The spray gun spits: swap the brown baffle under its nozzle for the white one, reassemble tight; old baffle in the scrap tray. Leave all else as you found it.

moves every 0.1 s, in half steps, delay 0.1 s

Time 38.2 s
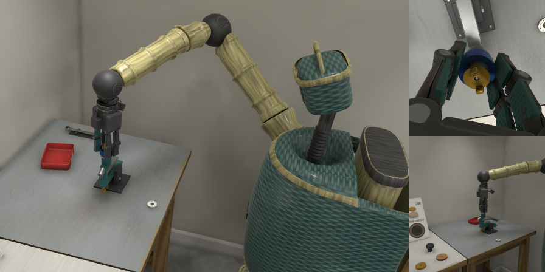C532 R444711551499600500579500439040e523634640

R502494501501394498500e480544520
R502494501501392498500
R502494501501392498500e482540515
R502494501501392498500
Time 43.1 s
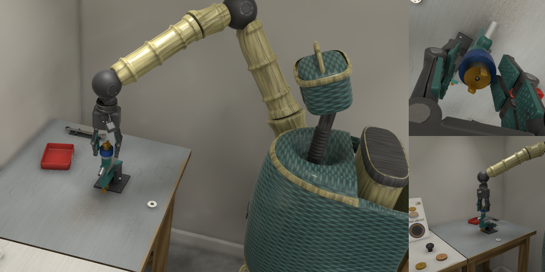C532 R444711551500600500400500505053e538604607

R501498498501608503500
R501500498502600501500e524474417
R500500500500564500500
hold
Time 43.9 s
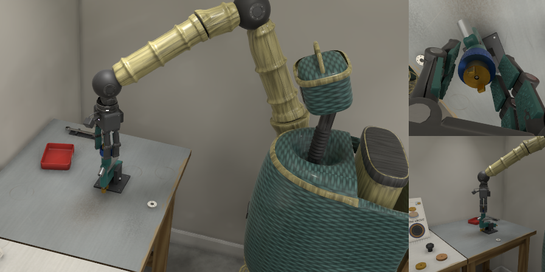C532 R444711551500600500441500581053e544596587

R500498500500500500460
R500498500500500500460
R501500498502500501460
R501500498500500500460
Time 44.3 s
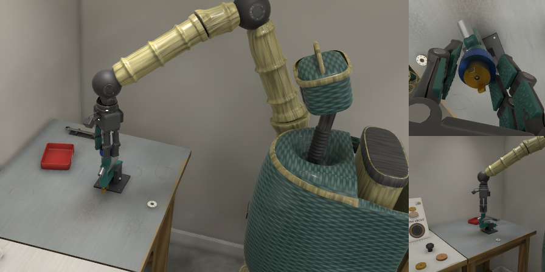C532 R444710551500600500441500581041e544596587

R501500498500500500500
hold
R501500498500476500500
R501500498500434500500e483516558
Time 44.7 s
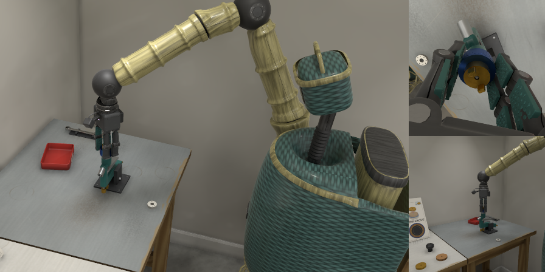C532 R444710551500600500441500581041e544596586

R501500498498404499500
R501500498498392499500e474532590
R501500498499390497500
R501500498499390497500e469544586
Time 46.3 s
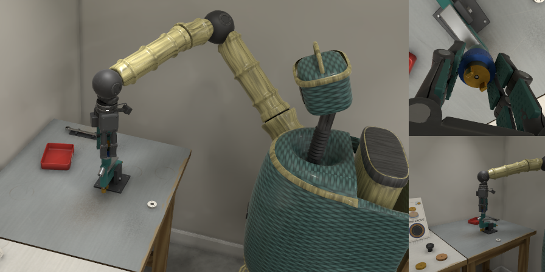C532 R444710551499600500548500413041e524631638

R502496501501392498500
R502496501499392497500e481546523
R502496501499392497500e481546523
R502494501501392498500
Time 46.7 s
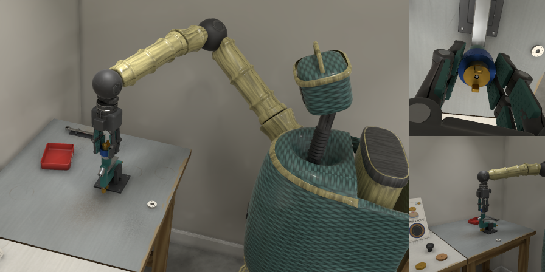C532 R444710551500600500597500474041e519641643

R500494500501392498500e482540515
R500494500501392498500
R500494500499392497500e483540513
R500494500501392498500
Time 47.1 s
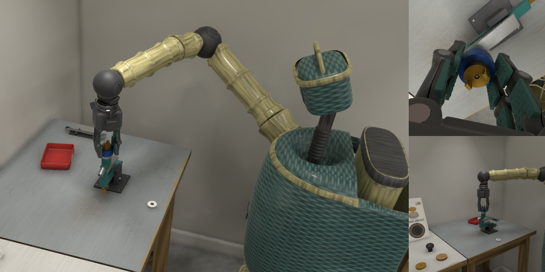C532 R444710551499600500586501551041e516649647

R500494500501392498500e483536507
R500494500501392498500
R500494500501392498500e485534505
R500492500500392500500
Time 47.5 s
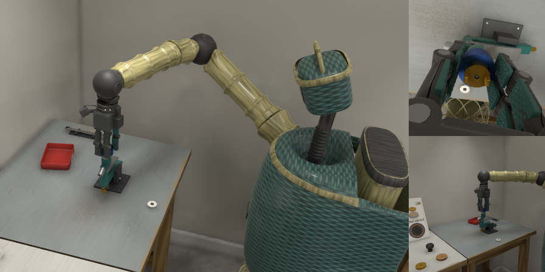C532 R444710551500600499523501597041e513657649

R500492500500392500500e486532503
R500492500500392500500e487532502
R501492498500416500500e489524500
R501492498500460500500
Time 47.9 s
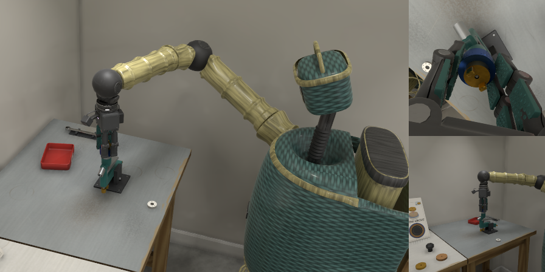C532 R444710551500600500446500584041e510665650

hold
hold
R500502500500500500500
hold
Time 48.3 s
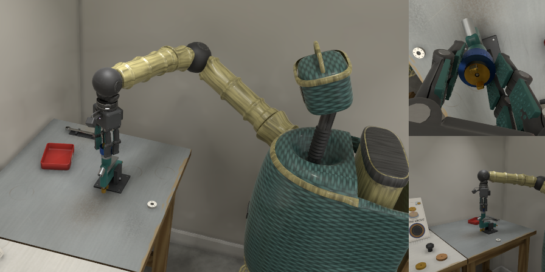C532 R444709551500600500432500573041e509666650

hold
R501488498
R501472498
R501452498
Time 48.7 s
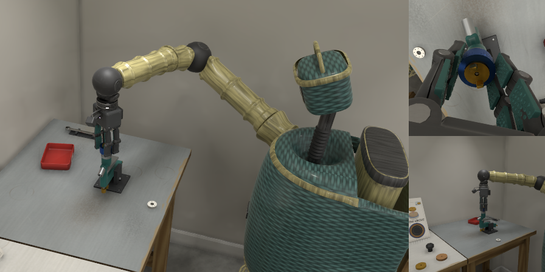C532 R444708551500600500432500573041e509666650

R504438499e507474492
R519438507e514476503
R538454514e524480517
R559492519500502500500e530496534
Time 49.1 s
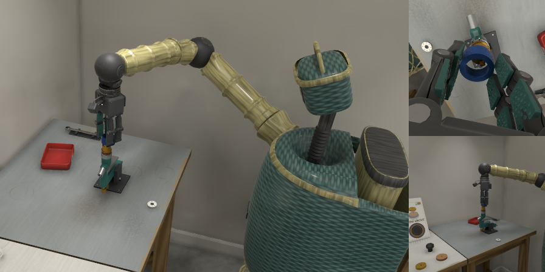C532 R447696552500600500432500573041e511661650

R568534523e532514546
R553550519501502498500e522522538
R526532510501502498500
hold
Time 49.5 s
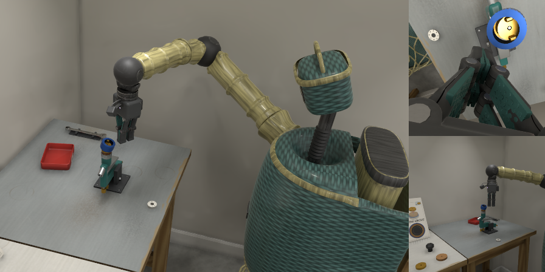C532 R459702556500600500433500574000e518662658

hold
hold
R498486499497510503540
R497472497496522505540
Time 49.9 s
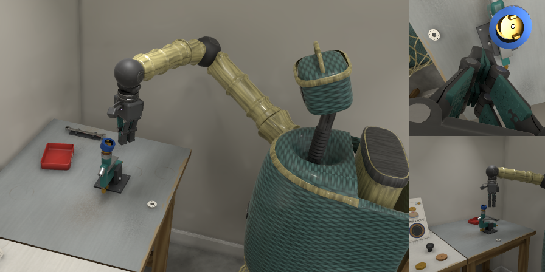C532 R459702556500600500434500575000e518662658

R494468494494536511540
R490478492493548514539e515482505
R484486490492554516500e514482503
R483492489492556516500e511478498
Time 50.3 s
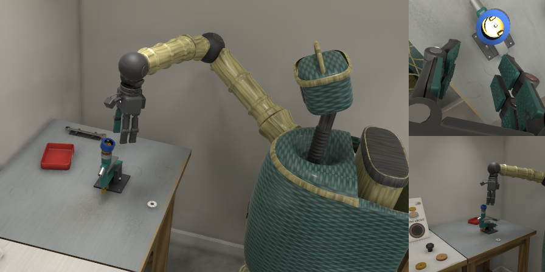C532 R457696555491600496458500591058e521658659

R481496487496554518500e509476493
R479498486498554518500e505472487
R479502488500554519500e502470482
R481500489500552517500e500468477
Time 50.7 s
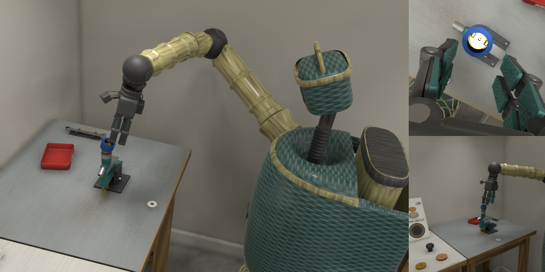C532 R452696553477597500498500600058e522653657

R485500488502540513500e496474475
R486498491501526509500
R489502494501514504500
R493500495
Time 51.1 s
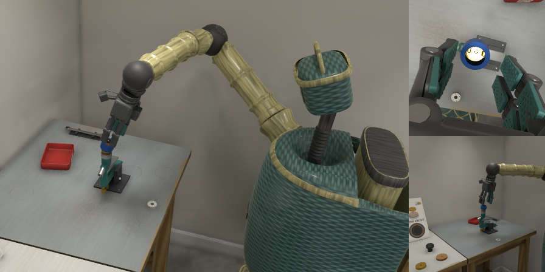C532 R449696551470595508524500597058e522648652

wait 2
R500500500
hold
R500502500
R496516501
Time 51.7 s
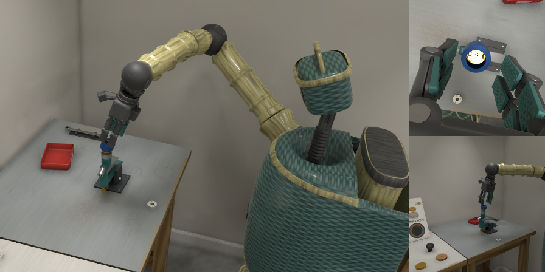C532 R448696550470595508525500597058e521647651

R489532500
R487536502
R490530503e490518503
R496518501
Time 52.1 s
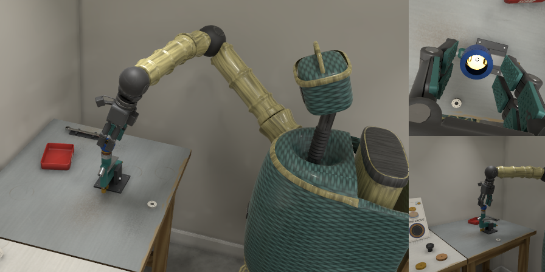C532 R446702551470595508525500597058e520649651

R496512501
R496506499
R498504499
R500502500
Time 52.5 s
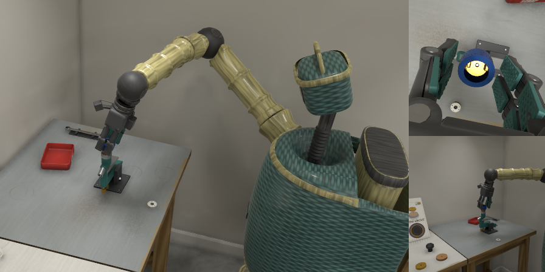C532 R445705551470595508525500597058e519651652

R500502500500500500460
R500500500500500500460
R501498498500500500460
R501498498500500500490
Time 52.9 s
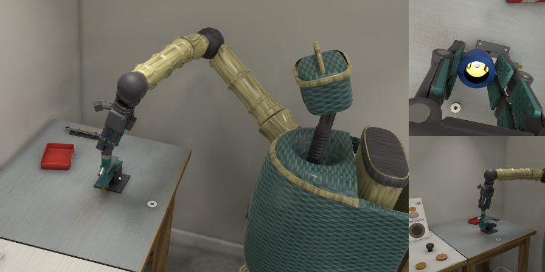C532 R445705551470595508525500597040e519651652

R500500500500500500490
R500500500500500500490
hold
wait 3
R500486500
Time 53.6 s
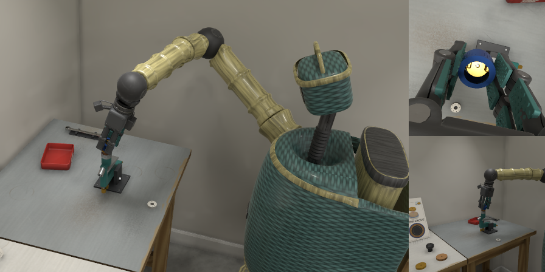C532 R445705551470595508525500597039e519651652

R500472500
R503458499e507486498
R508452501500498500500e509486499
R534454512503488497500e522488515
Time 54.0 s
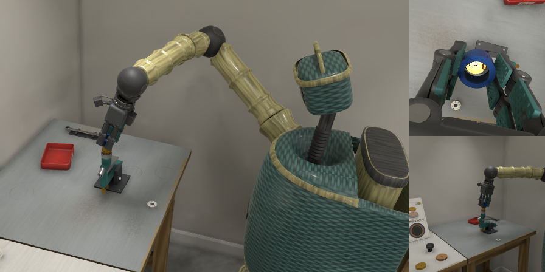C532 R446700551470595508525500597039e520649651

R563468525505476491500e533494531
R583498530507466486500e535512545
R584532533507458481500e529528549
R571566526508454479500e515546546
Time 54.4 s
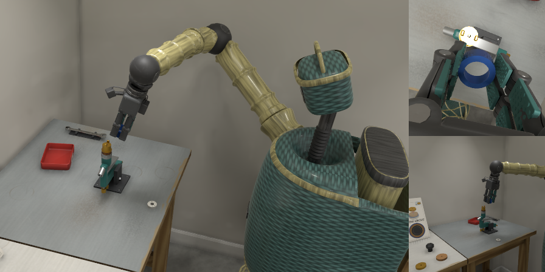C532 R457694555474596506510496599039e526648657

R556586520506452479500e503556539
R541604515505452481500e493564531
R532606512503452480500e489564526
R529606508500452481500e487566523
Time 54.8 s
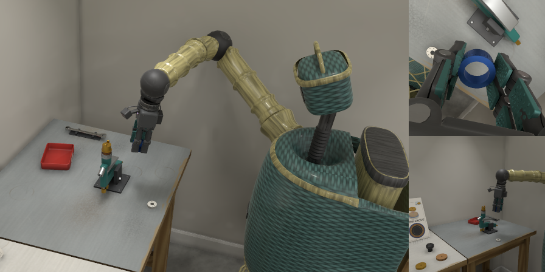C532 R470711560486599504474493596039e528659666

R527606508500452483500e488568521
R523606508498458487500e491566520
R517604506498468489500e490560516
R512592502498482493500e488552509
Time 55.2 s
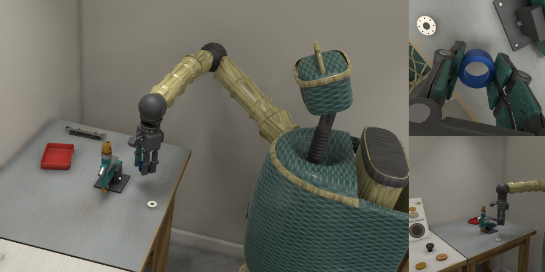C532 R475734562497600501442498582039e525674670

R504576499e490540505
R500548500e495522502
R501526498e497512501
R501514498
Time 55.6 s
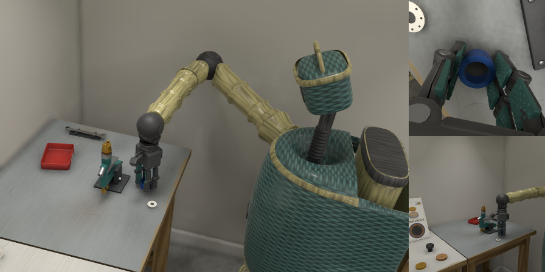C532 R477750562500600500436500577039e523682672

R500508500
hold
R500502500
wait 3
R500500500500500500514
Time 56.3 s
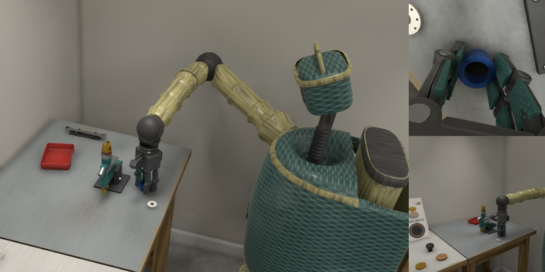C532 R477752562500600500436500577039e523683672

hold
hold
hold
R501494498
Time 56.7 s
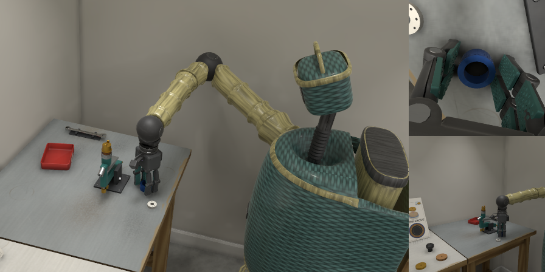C532 R477753562500600500436501577054e523683672

R501470498
R498440499e507472498
R494412498502508501500e508458495
R489396496502520501500e508450490
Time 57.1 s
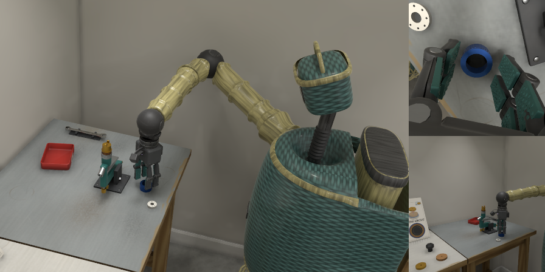C532 R476744562500600500437500577054e524680672

R482390491500532500500e506442483
R476390489500540500491e504438478
R472392490500544500500e501440473
R468394488500546500500e500442470
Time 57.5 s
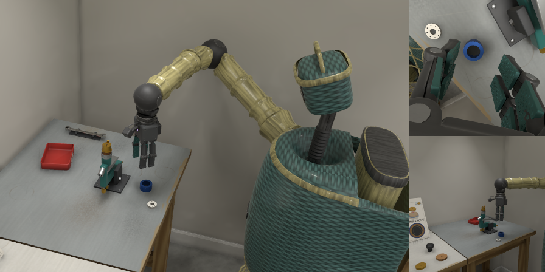C532 R472720561500600500458500591048e525668668

R461396486500546500500e497440463
R451402482502544501500e489442455
R432424475502544501500e477452447
R415450469500544500500e465462438
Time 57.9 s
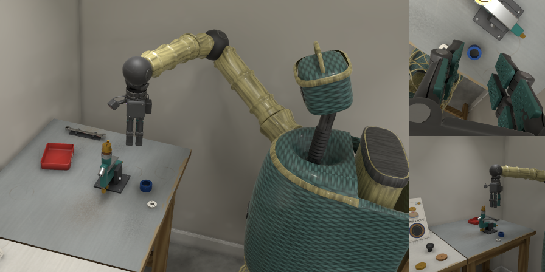C532 R463698558500600500490500600045e524656661

R409488469500540500500e458482440
R417520470501530503500e457498448
R449548482501518503500e469514474
R479560494e482522496
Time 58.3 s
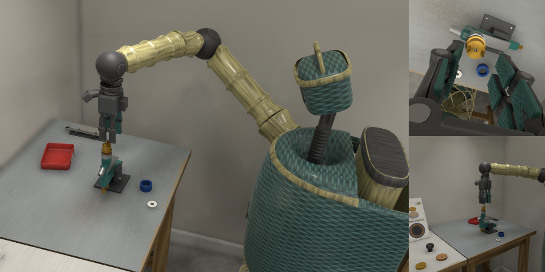C532 R445697552500600500517500599045e516651648

R497550501
R500532500
R501518498
R501512498500500500460
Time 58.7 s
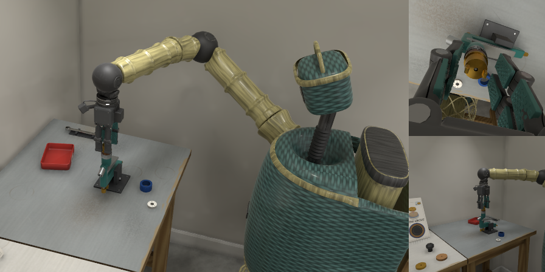C532 R444706551500600500518500598045e514654648

R500504500500500500460
R500500500500500500460
R501500498500500500472
hold
